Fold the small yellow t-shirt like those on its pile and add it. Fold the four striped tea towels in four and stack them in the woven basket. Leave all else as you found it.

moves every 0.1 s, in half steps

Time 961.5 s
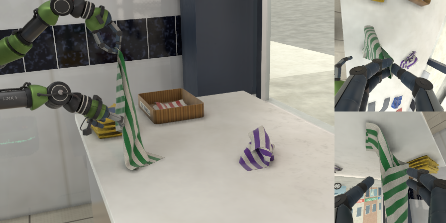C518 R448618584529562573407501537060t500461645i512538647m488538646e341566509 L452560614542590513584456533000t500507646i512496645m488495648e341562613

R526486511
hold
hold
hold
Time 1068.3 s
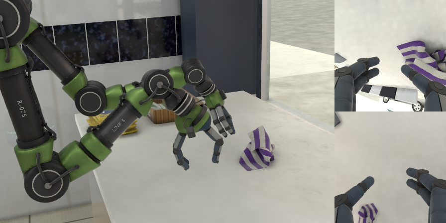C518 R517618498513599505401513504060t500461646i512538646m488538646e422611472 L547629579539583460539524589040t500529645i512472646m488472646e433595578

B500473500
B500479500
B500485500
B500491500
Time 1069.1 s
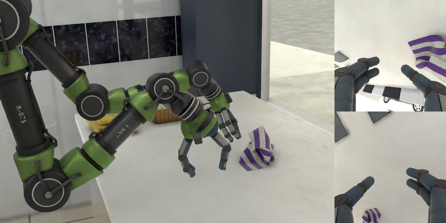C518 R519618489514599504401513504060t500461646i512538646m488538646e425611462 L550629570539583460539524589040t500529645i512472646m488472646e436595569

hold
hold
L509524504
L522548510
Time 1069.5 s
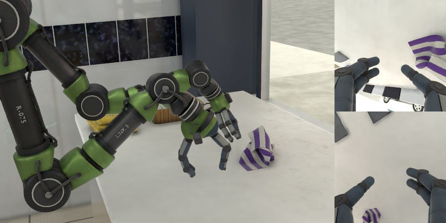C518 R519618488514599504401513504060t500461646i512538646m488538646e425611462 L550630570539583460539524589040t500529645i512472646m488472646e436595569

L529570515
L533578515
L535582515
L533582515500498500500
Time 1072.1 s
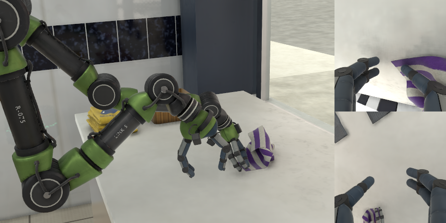C518 R519618488514599505401514505060t500461646i512538646m488538646e425612462 L556657573535585460543523587040t500529646i512472646m488472646e445587571

R482500497501506498500 L440506488509530516500
R482502497501506498500 L438506486509532516500
R482502495501506498500 L440506486511532516500
R484502496503506497500 L439508484511532516500t500502500
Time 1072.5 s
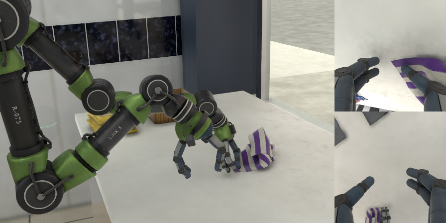C518 R516619488516599505402515509060t500461646i512538646m488538646e422612461 L548657572523589460555522581040t500529646i512472646m488472646e441591570

R484502496503506497500 L439506484511532516500
R482502497503506497500 L437506484511532516500
R482502495501508498500 L438506486511532516500t500501500
R482502495501508498500 L438506486513532515500
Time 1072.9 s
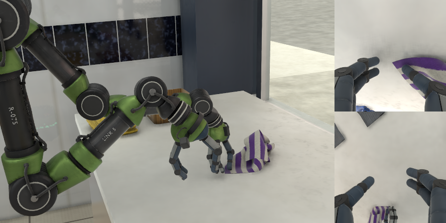C518 R514619487517598506402517513060t500461646i512538646m488538646e418612460 L539658570510593464566521572041t500530645i512472646m488472646e436595569

R482502495501506498500 L440506486513532515500
R482502497503506497500 L439506484515532515500t500500501
R484502496503506497500 L439506484514532513500
R484502494503506497500 L439506484514532513500t500499500
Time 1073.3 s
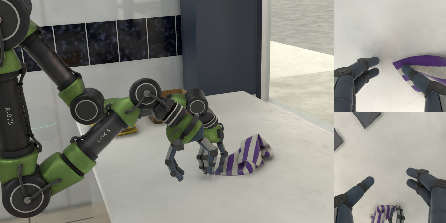C518 R511620486519598507403518516060t500461646i512538646m488538646e415612458 L530658568499596471576520562041t500530646i512472646m488472646e432598567

R482502495501506498500 L440506486514532513500t500499500
R482500497501506498500 L440506486514532513500
R482502497501508498500 L442506485515532510500
R484502496501508498500 L440506486515532510500
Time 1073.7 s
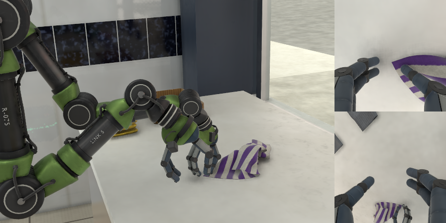C518 R509620485521598507404519520060t500461646i512538646m488538646e412612457 L522658566490597480585519550039t500528645i512472646m488472646e427601566

R484502494503506497500 L440506486515530510500
R482502497503506495500 L440506486515530510500t500501501
R482502495 L444506487515530508500
R487500497501504498500 L456506492512522507500
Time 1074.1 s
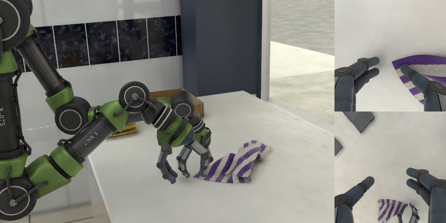C518 R507620485523597508405521523060t500461646i512538646m488538646e408612456 L514658564484598491591518537039t500528645i512472646m488472646e421604564

Lt500502501
hold
R498500501
hold
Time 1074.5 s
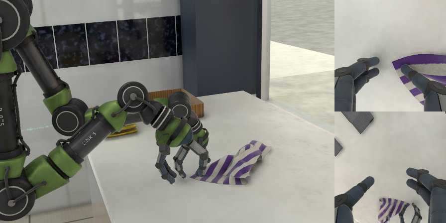C518 R506620485523597508405521524060t500461646i512538646m488538646e407612455 L512658564483598494592518535039t500528646i512472646m488472646e419605563

hold
Lt500502500
hold
hold
R499500502 Lt500502501
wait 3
L496506499
hold
Lt500503501
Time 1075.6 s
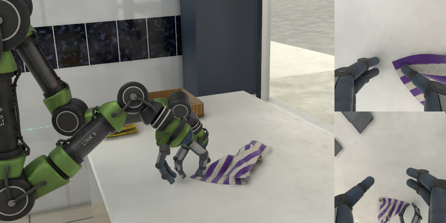C518 R506621485523597508405521524060t500461646i512538646m488538646e407612455 L512658564483598494592518535040t500529645i512472646m488472646e419605563

B499502500
B494508500
B488517501
B481527501
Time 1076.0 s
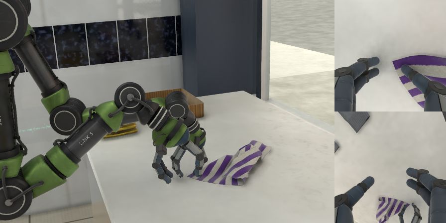C518 R503621488523597508405520524060t500461646i512538646m488538646e404612457 L508658567483598494592518535040t500529645i512472646m488472646e415605565

B476535501
B471543501
B467549502
B463553502
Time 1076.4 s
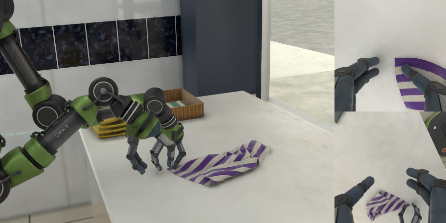C518 R484621503523597508405521523060t500461646i512538646m488538646e388612470 L489658582483598494592518535040t500529646i512472646m488472646e399605578

Lt500502501 B461555502
B461557502
B461557502
B462555502
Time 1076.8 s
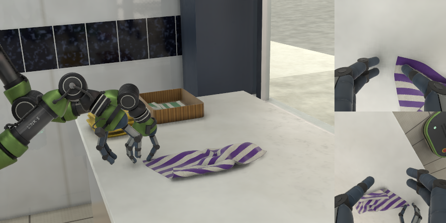C518 R462621521523597508405521523060t500461646i512538646m488538646e366612488 L466658600483598493592518535040t500530646i512472646m488472646e376605596

B464552502
B467547502
Lt500501500 B472540501
B477533501
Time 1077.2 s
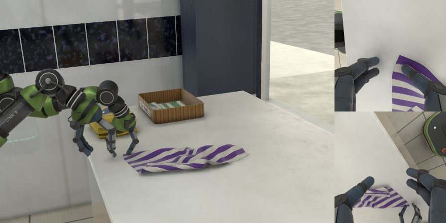C518 R443620536523597508405521522060t500461646i512538646m488538646e347612503 L447658615483598493592518536040t500529646i512472646m488472646e357605611

B483525501
B489516501
hold
hold
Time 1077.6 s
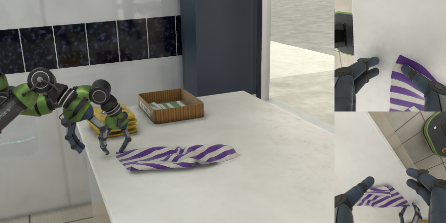C518 R438620540523597508405521522060t500461646i512538646m488538646e340612509 L442658619483598493591518536039t500529645i512472646m488472646e349605617

hold
L501500498500500500500 B500500500
Lt500504501
hold
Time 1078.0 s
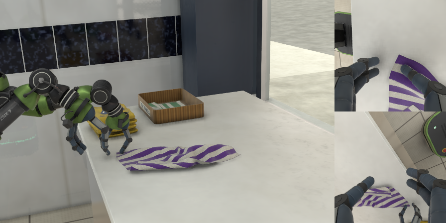C518 R438621540523597508405521522060t500461646i512538646m488538646e340612508 L442658619483598493591518536039t500529645i512472646m488472646e349605616

L492500500
L481500493500502500500t500503501
L470502488
L460502484
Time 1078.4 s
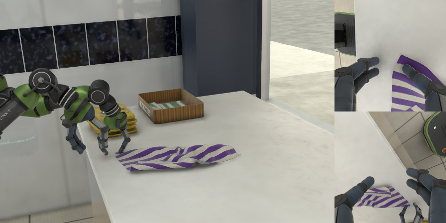C518 R438621540523597508405520522060t500461646i512538646m488538646e340612508 L440658618484598494592518536042t500531646i512472646m488472646e347605616

L454504484500502500500
L453504482500504500500t500499500
L453504482
L453504482500504500500
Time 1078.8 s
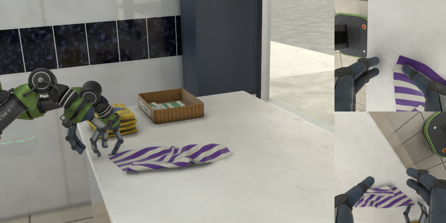C518 R438621540523597508405521522060t500461646i512538646m488538646e340612508 L434658615484599494592517534041t500531646i512472646m488472646e341608616

L454504484t500499500
L454504484502504499500t500499500
L454504484t500499500
L453504482t500499500
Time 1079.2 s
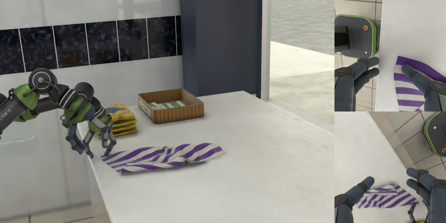C518 R438621540523597508405521522060t500461646i512538646m488538646e340612508 L427658613485599495593515533040t500530646i512472646m488472646e334610615

L453504482501504502500
L453504482t500499500
L458504485
L470504490500502500500
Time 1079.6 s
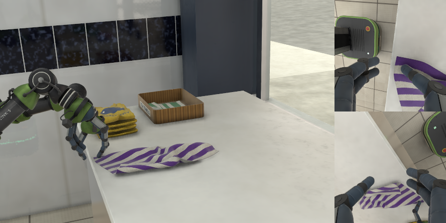C518 R438621540523597508405521522060t500461646i512538646m488538646e340612508 L421658611485599496594515531039t500528645i512472646m488472646e328611615

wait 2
Lt500501500
L496502499
hold
R497498503501504498500 L496500499500500500500t500499500m500501500
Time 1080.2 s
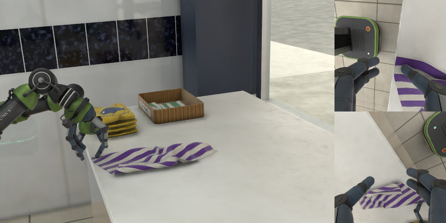C518 R438621540523597508405521522060t500461646i512538646m488538646e340612508 L420658610486599496594515531039t500529645i512472646m488472646e326611615

R493498512505512495500 L494498500502502491500t500496499i500503499m500503499
R491498521507520490500 L490494501505502482500t500499500i500501500m500501500
R490498530511526487500 L488492503507502475500t500497500i500503500m500503500
R490500530511526487500 L488490503508502471500t500501501i500500501m500500501
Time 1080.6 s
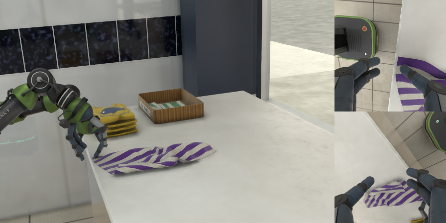C518 R438621542527596509408523531060t500461646i512538646m488538646e338612507 L419658610493600498595508531036t500527645i512473646m488474646e321612616

R491500527511522488500 L492494502508504469500
R493502521510518491500 L494498502510504468500m500499500
R497504518509514493500 L496502501512504468500
R499506513507512494500 L498504501512504468500
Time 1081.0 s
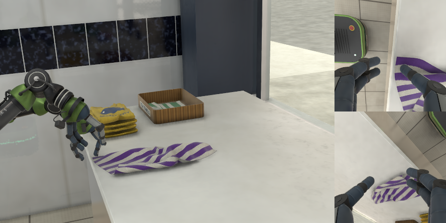C518 R437621546534593511413527542060t500461646i512538646m488538646e338611506 L419657611509600503595490529036t500527646i512473647m488474647e312612617

R499506513505510495500 L498506501511504466500
R499504511505510495500 L499506502511502466500
R499504513507510494500 L496508501511502466500
R499504513507510494500 L498508501511502466500
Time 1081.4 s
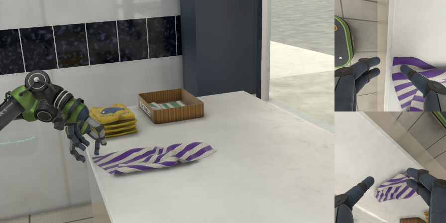C518 R437622548537592512417528548060t500461646i512538646m488538646e338611505 L419658611527596509592472526037t500527646i512473647m488474646e303612618

R499506513507510496500 L496508501512504468500
R499506513507510496500 L498508501512504468500
R499504513507510494500 L498506501512504468500
R499504511505510495500 L498506501510504470500
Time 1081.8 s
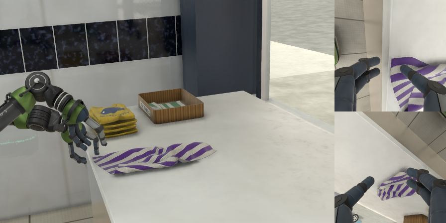C518 R438623550540591513420528553060t500461646i512538646m488538646e338611505 L420659612543589514586455523037t500527646i512473647m488474646e297611621

L498504499
L498502499503502489500
hold
hold
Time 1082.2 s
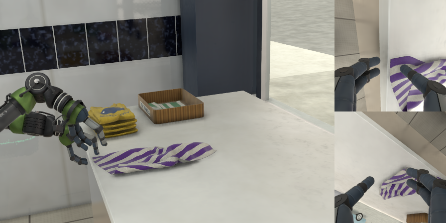C518 R438623551542590513422529556060t500461646i512538646m488538646e338611505 L420660612551585516582447520037t500527646i512473647m488474646e294610622

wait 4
L498500501
hold
hold
L500502500499500496500t500503500i500498500m500497500
L504506501500500492500
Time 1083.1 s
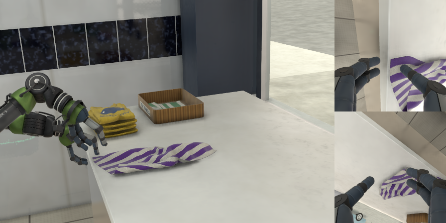C518 R438623551542590513422528556060t500461646i512538646m488538646e338611505 L420660612551584516582446520037t500528646i512473647m488473646e294610622

L508510500499498488500
L510510499499498488500
L508512498
L504514499
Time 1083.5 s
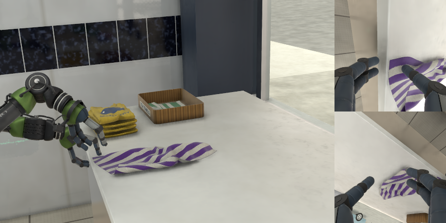C518 R438623551542590513422528556060t500461646i512538646m488538646e338611505 L421662612556581516579442521042t500530646i512471647m488471647e294610622

L502514499
L500514500
L500510500
hold
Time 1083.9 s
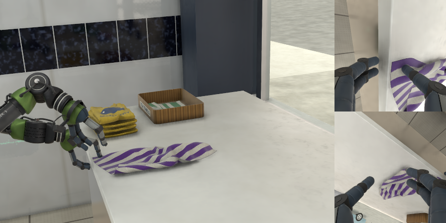C518 R438623551542590513422528556060t500461646i512538646m488538646e338611505 L422664612556581515578442521042t500530646i512471647m488471647e295610621

hold
hold
L498500499t500495500i500505500m500504500
L497498497m500505500
L495496497t500495500i500505500
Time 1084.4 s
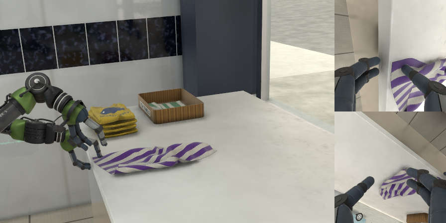C518 R438623551542590513422528556060t500461646i512538646m488538646e338611505 L422664612557581516578441521038t500529646i512474647m488473646e295610621

L493496496t500494500i500505500m500505500
L491496498t500494500i500505500m500505500
L491496498t500494500i500505500m500505500
L491496498t500493499i500505500m500505500
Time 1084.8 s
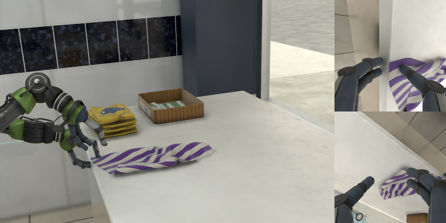C518 R438623551542590513422528556060t500461646i512538646m488538646e338611505 L421663611557581515578441521028t500525646i512480647m488479646e294610622

L491496498t500493499i500505500m500505500
L491496498t500493499i500505500m500505500
L491496498t500494500i500506500m500505500
L491496498t500494500i500506500m500505500
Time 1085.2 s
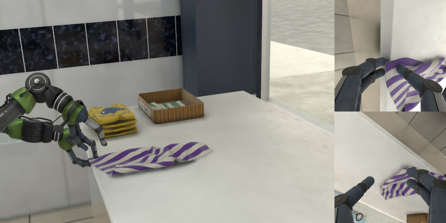C518 R438623551542590513422528556060t500461646i512538646m488538646e338611505 L420662611557581516578441521017t500519646i512485647m488484647e293610622

L491496498t500494500i500506500m500505500
L491496498t500493499i500506500m500505500
L494496500t500493499i500506500m500505500
L496494499t500493499i500506500m500505500
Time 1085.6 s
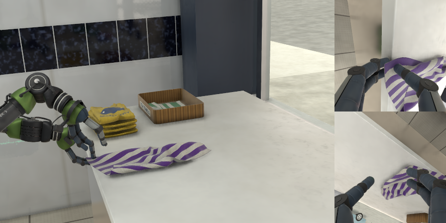C518 R438623551542590513422528556060t500461646i512538646m488538646e338611505 L419662611557581516578441521006t500514646i512492647m488490647e292610623

L500494500t500494500i500506500m500505500
L500494500t500494500i500502500m500505500
Lt500496500i500501499m500506500
L500494500t500499499m500507499
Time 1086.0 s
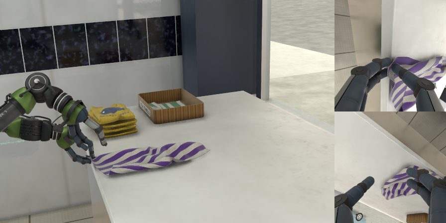C518 R438623551542590513422529556060t500461646i512538646m488538646e338611505 L419661611556581515578441521000t500511647i512494648m488493648e292610623

Lt500496498i500504498m500503498
L500496500t500491496i500508497m500506497
hold
hold
hold
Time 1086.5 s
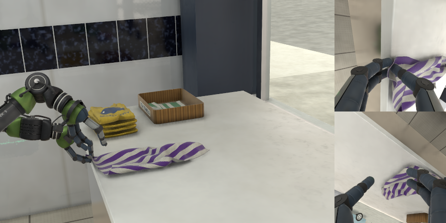C518 R437623551542590513422529556060t500461646i512538646m488538646e338611505 L419660611556581516578442521000t500508646i512495647m488495647e292610623

L502484499
L502468499499500502500
L504454499498500507500
L504448499496500509500
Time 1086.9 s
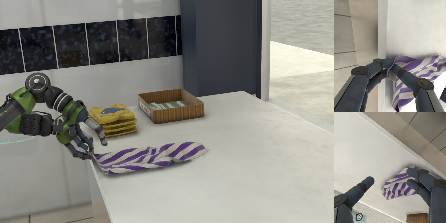C518 R438623551542590513422528556060t500461646i512538646m488538646e338611505 L419656611555582515579443522000t500508646i512496647m488495647e292610623

L506446498497500511500t500492497i500507497m500506497
L508448500497500511500m500507497
L510448499496500509500t500491496i500508497
L510448499498498509500t500490495m500508496
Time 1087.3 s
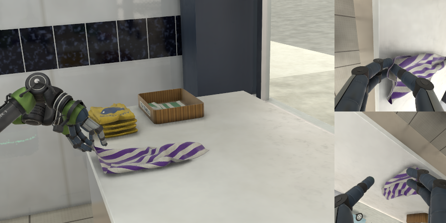C518 R438623551542590513422528556060t500461646i512538646m488538646e338611505 L421648611550586514582448523000t500508645i512496647m488495647e294610622

L510448499498498509500t500489495i500509496m500509496
L512448499498498509500i500510496
L513448501497498511500t500488494i500510495m500510495
L513448501496498509500t500487494i500511495m500511495
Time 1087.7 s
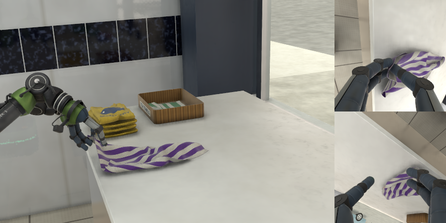C518 R438623551542590513422528556060t500461646i512538646m488538646e338611505 L423640611545588513585453525000t500508645i512497647m488495647e299611620

L513448501496496509500t500486494
L510452499498498509500t500485493i500512494m500512494
L508462498498498507500
Lt500484492i500513494m500513494
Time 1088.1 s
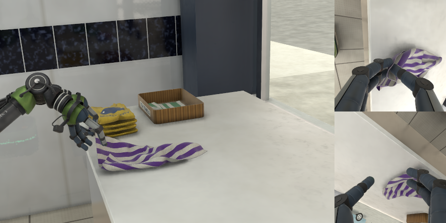C518 R438623551542590513422528556060t500461646i512538646m488538646e338611505 L424634611541590512586457526000t500507645i512497647m488495647e304612619

L500490500t500483491i500514493m500514493
hold
Lt500482490i500515492m500515492
Lt500481490
Li500516492m500516492
Lt500480489m500517492
R498496499 L498496499t500479488i500517491m500517491
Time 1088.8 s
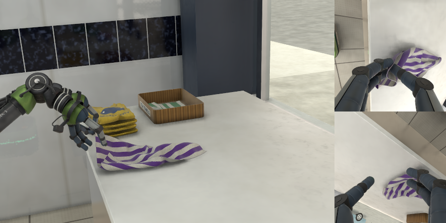C518 R438623551542590513422528556060t500461646i512538646m488538646e338611505 L425633611541591512586457527000t500507645i512497647m488495647e305612618

R498488499e500490500 L498488499m500518491e500490500
R498474499e500476500 L498474499t500478487i500518490e500476500
R498460501e500460500 L498460501t500477487i500519490m500519490e500460500
R498446501e502450501 L498446501e502450499
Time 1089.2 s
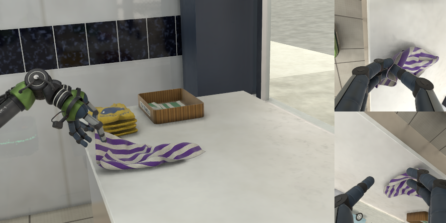C518 R438619551542590513422528556060t500461646i512538646m488538646e338609505 L424629611541590512586457527000t500507645i512497646m488495647e305609618

R498432501e505446503 L498432501e504444499
R498430499e505444503 L498430499e504442499
R498434499e503442503 L498432499e504442499
R498438499e501442502 L498438499e502442499
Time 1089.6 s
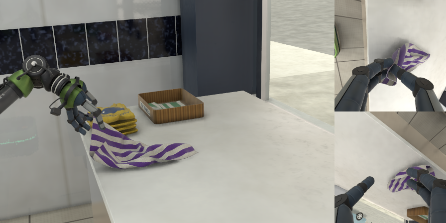C518 R438609551542590513422528556060t500461646i512538646m488538646e339600505 L424619611541591512586458527000t500507645i512497646m488495647e306600618

R498442501e500442500 L498442501e500442500
R498442501e500442500 L498442501e500442500
R498442501e500442500 L498442501e500442500
R498440501e500442500 L498440501e502442499
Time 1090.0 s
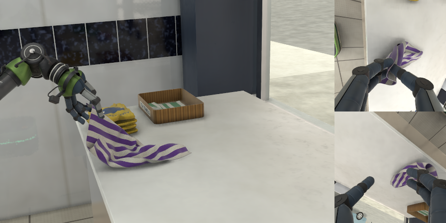C518 R438600551542590513422528556060t500461646i512538646m488538646e339591505 L424610611541591512586457527000t500507645i512497646m488495647e306592618

R498440499e500442500 L498440499e502442499
R498440499e500442500 L498440499e502442499
R499442498e500442500 L498442499e500442500
R498442499e500442500 L498442501e500442500
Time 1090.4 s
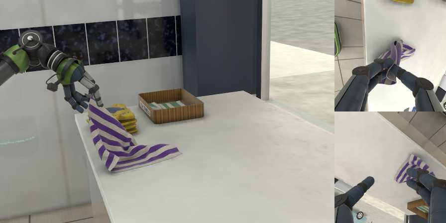C518 R438591551542590513422528556060t500461646i512538646m488538646e339582505 L424601611541591512586457527000t500507645i512497646m488495647e306583618

R498444501e500442500 L498444501e500442500
R498442501e500442500 L498442501e500442500
R498444501e500442500 L498442499e500442500
R498448499e498442499 L498448499e498442501
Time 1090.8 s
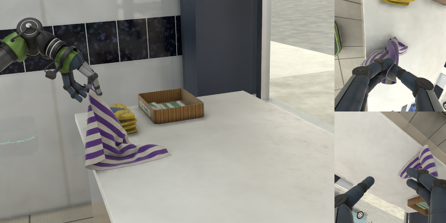C518 R438582551542590513422528556060t500461646i512538646m488538646e339573505 L424592611541590512586457527000t500507645i512497646m488495647e305574618

R498460499e495448497 L498460499e498448501
R498474499e495464497 L498476499e498464501
hold
hold
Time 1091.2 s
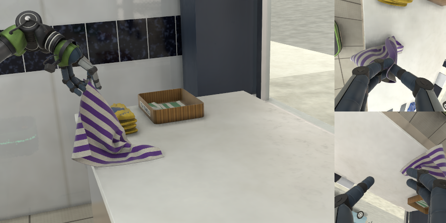C518 R438578551542590513422528556060t500461646i512538646m488538646e338567505 L424588611541591512587458527000t500507645i512497646m488495647e305567618

L498496501
hold
hold
hold
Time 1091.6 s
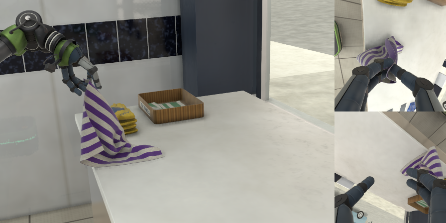C518 R438578551542590513422528556060t500461646i512538646m488538646e338566505 L425588611541590512586457527000t500507645i512497646m488495647e305567618

hold
hold
R491526507503504497500t500504500i500496500m500496500 L506484498
R487554512507506496500i500497500m500497500 L516468498500498500500
